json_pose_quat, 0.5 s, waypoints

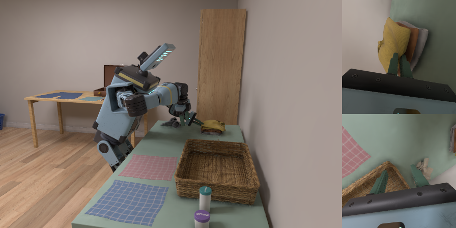R 434 -248 210, 14 24 -96, 27 92 27, 58. L 518 203 58, 90 -4 -43, -43 0 -91, 8. Base. Camera 582 -1668 622, -16 95 -25, 99 17 1
{"right": {"position": [0.434, -0.248, 0.210], "rotation": [0.051, 0.144, 0.979, 0.132], "gripper": 0.058}, "left": {"position": [0.518, 0.203, 0.058], "rotation": [0.368, -0.589, 0.605, -0.390], "gripper": 0.008}, "base": [0.000, 0.000, 0.000]}

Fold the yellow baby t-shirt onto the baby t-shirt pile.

{"right": {"position": [0.434, -0.248, 0.209]}, "left": {"position": [0.516, 0.203, 0.061], "rotation": [0.369, -0.588, 0.604, -0.392], "gripper": 0.024}}
